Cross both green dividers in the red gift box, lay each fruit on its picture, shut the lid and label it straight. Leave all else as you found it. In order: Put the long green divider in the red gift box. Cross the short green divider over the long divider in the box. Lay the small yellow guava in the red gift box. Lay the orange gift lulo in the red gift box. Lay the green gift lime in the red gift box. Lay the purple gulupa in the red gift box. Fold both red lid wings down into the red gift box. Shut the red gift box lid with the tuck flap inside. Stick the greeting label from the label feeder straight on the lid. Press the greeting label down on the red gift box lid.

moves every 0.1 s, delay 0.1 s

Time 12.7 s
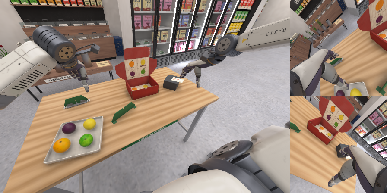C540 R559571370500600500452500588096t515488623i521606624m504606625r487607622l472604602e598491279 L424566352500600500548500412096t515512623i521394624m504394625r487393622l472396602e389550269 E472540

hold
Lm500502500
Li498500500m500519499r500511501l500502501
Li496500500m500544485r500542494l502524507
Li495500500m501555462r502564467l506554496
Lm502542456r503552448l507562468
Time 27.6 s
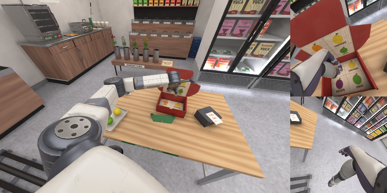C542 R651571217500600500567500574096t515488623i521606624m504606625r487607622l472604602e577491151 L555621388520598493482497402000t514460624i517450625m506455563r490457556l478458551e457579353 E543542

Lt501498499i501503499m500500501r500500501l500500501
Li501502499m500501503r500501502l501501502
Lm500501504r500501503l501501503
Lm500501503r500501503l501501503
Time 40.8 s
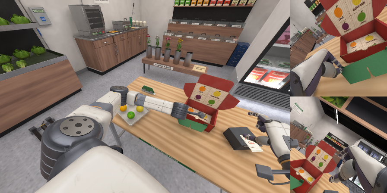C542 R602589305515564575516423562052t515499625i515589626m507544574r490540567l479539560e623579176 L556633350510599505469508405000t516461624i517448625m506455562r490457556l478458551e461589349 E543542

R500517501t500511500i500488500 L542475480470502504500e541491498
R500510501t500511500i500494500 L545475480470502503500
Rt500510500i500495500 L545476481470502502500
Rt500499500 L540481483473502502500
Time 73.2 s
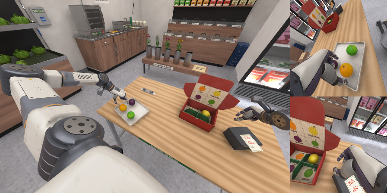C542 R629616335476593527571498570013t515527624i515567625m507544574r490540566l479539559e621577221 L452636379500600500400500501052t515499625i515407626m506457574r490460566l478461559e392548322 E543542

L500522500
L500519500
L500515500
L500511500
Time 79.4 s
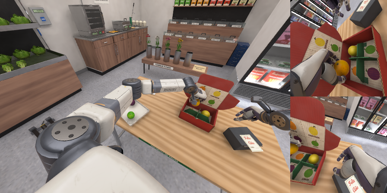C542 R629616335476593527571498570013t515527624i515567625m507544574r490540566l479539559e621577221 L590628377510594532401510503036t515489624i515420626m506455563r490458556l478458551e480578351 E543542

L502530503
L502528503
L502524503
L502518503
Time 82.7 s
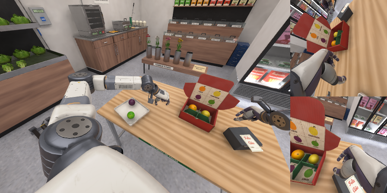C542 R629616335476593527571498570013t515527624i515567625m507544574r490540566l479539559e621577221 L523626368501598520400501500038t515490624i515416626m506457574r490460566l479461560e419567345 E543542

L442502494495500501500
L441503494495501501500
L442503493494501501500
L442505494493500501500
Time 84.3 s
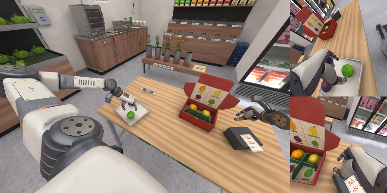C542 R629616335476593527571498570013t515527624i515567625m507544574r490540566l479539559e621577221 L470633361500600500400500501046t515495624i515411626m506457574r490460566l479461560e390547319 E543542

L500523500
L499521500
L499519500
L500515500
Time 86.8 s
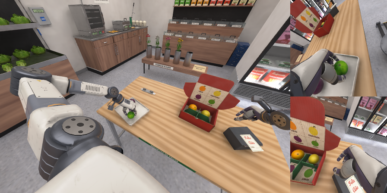C542 R629616335476593527571498570013t515527624i515567625m507544574r490540566l479539559e621577221 L470647361500600500400500501032t515486624i515420626m506457566r490460559l479460553e393551324 E543542

L508472500m500499498r500499499l500499499
L518473498
L532479497499500500500
L544484496m500499499r499499499l500499499
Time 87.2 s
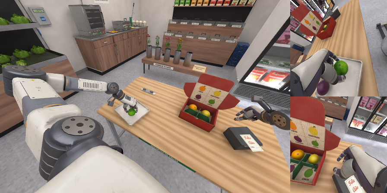C542 R629616335476593527571498570013t515527624i515567625m507544574r490540566l479539559e621577221 L474637361500600500400500501033t515486624i515420626m506456563r490459557l478459552e392549322 E543542

L552489495
L555489495499500499500
L556490494r500498499
L557491494e533521528
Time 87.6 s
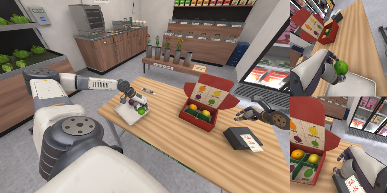C542 R629616335476593527571498570013t515527624i515567625m507544574r490540566l479539559e621577221 L493631359500600499400500501033t515486624i515420626m506455562r490458556l478458551e399556331 E543542

L558491494e539517529
L557492495499500500500e542517527
L556492494e545516525
L555492494
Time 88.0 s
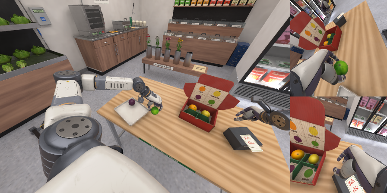C542 R629616335476593527571498570013t515527624i515567625m507544574r490540566l479539559e621577221 L514629358501600498400501501033t515486624i515420626m506455562r490457556l478458551e414564342 E543542

L547492495500501500500
L541494495
L540494496
L545494495
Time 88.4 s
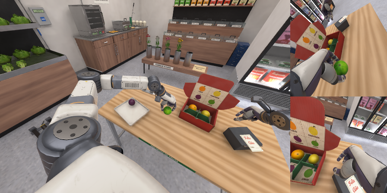C542 R629616335476593527571498570013t515527624i515567625m507544574r490540566l479539559e621577221 L536626355500600497400500502033t515486624i515420626m506455562r490457556l478458551e431569350 E543542

L550493495
L555492494
L557492494500501500500
L557493494e556500501
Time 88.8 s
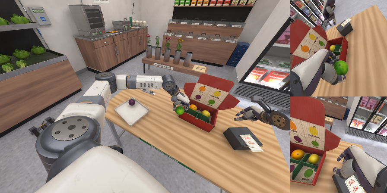C542 R629616335476593527571498570013t515527624i515567625m507544574r490540566l479539559e621577221 L556623354500600497400500502033t515486624i515420626m506455562r490457556l478458551e451572354 E543542

L557493494e556498497
L557494494e555498493
L555496494500499499500e554498490
L553498495
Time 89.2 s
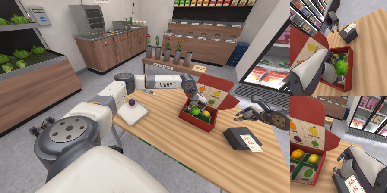C542 R629616335476593527571498570013t515527624i515567625m507544574r490540566l479539559e621578221 L580621351500600497400500503033t515486624i515420626m506455562r490457556l478458551e474573353 E543542

L543502496
L532505497
L517504499
L505501500500500499500
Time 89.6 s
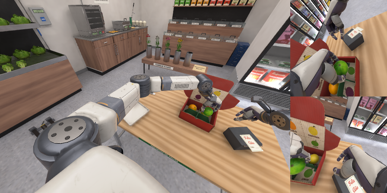C542 R629616335476593527571498570013t515527624i515567625m507544574r490540566l479539559e621577221 L597621350500600496400500503033t515486624i515420626m506455562r490457556l478458551e492572348 E543542

hold
L499500500
hold
L500505500
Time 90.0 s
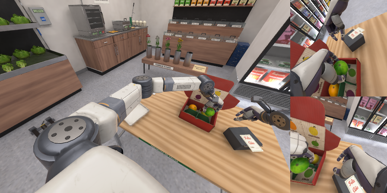C542 R629616335476593527571498570013t515527624i515567625m507544574r490540566l479539559e621577221 L600621350501600496400501502033t515486624i515420626m506455562r490457556l478458551e494573347 E543542

L499512500
L498520500
L499526499
L500530500
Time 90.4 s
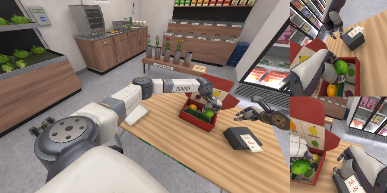C542 R629616335476593527571498570013t515527624i515567625m507544574r490540566l479539559e621577221 L599624350501600496400501503033t515486624i515420626m506455562r490457556l478458551e493575347 E543542

L500531500
L500529500
L500526499
L500521500e502507496
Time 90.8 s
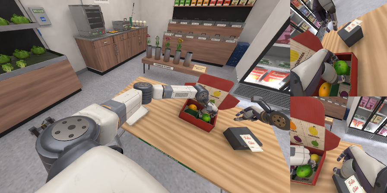C542 R629616335476593527571498570013t515527624i515567625m507544574r490540566l479539559e621577221 L599638350501600496400501502033t515486624i515420626m506455562r490457556l478458551e494581345 E543542

L500516500
L500512501
L499512500
L500509500
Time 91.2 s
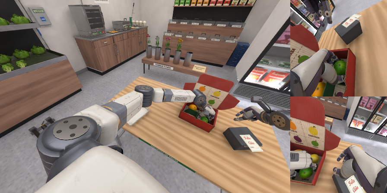C542 R629616335476593527571498570013t515527624i515567625m507544574r490540566l479539559e621577221 L599646350501600496400501503033t515486624i515420626m506455562r490457556l478458551e495584343 E543542

hold
hold
hold
Lt500494499i501506499
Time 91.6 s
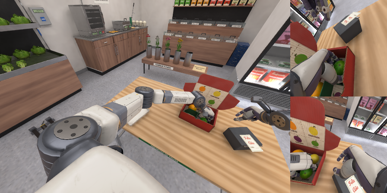C542 R629616335476593527571498570013t515527624i515567625m507544574r490540566l479539559e621577221 L599648350501600496400501502033t515486624i515420626m506455562r490457556l478458551e495586342 E543542

L500497500t500501500i500501500
L500488500t500502500i500498500
L500477500t500502500i500498500
L499465501i500498500
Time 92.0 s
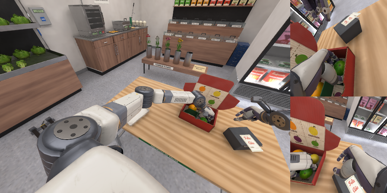C542 R629616335476593527571498570013t515527624i515567625m507544574r490540566l479539559e621577221 L599646349501600496400501503036t515488624i515419626m506455562r490457556l478458551e495585343 E543542

L496461502m500501504r500502504l500502503
L489465505m500502507r500501503l500501503
L479476509m500501508r500502507l501502506e477487513
L465485515m500501507r500500504l500500504e465489516
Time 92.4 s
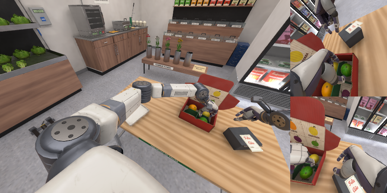C542 R629616335476593527571498570013t515527624i515567625m507544574r490540566l479539559e621577221 L598632350501600496400501502037t515489624i515418626m506456566r490458558l478459553e492579347 E543542

L456490519m500500505r500500504l500500503
L450494521500500500500r500500502l500500502
L448497521t500499500m500499502r500500502
L447500521
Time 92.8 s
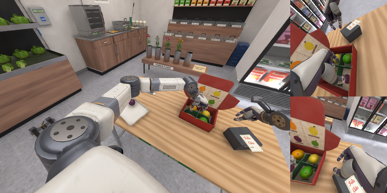C542 R629616335476593527571498570013t515527624i515567625m507544574r490540566l479539559e621577221 L581627357501600497400501502037t515489624i515417626m506457573r490458563l478460557e475576352 E543542

L446501521r500501501l501500501
L447502520r500501501e452494501
L446502520
L447503519500500501500r500501501l500501501
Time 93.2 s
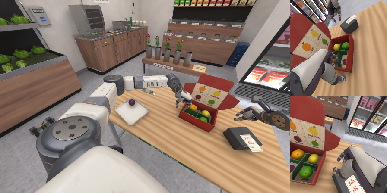C542 R629616335476593527571498570013t515527624i515567625m507544574r490540566l479539559e621577221 L559627365501600497400501502036t515489624i515418626m506456574r490459565l479460559e454575354 E543542

L447504519
L447504519r500500501
L446504519
L447504518500499501500
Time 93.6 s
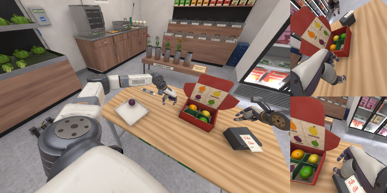C542 R629617335476593527571498570013t515527624i515567625m507544574r490540566l479539559e621578221 L537629373501600497400501502036t515488624i515418626m506456574r490460566l479461560e436573351 E543542

L447503517
L447503517
L446502518501500500500
L445502518
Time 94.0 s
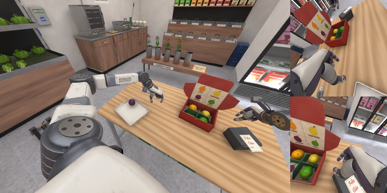C542 R629616335476593527571498570013t515527624i515567625m507544574r490540566l479539559e621578221 L515630380500600497400500501036t515488624i515417626m506456574r490460566l479461560e421569345 E543542

L445501518
L445501518500499501500
L446501518
L448501517501500500500
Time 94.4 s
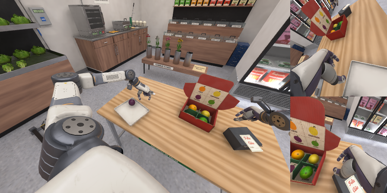C542 R629616335476593527571498570013t515527624i515567625m507544574r490540566l479539559e621578221 L493631387500600498400500501036t515488624i515418626m506456574r490460566l479461560e409564339 E543542

L449502517
L458505514501500500500
L470507510
L485505506
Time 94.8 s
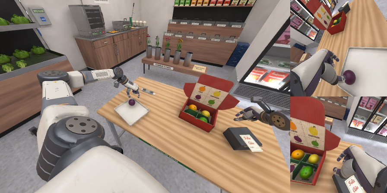C542 R629616335476593527571498570013t515527624i515567625m507544574r490540566l479539559e621578221 L474631393500600500400500501036t515488624i515418626m506456574r490460566l479461560e403560334 E543542

hold
L500500500
hold
hold
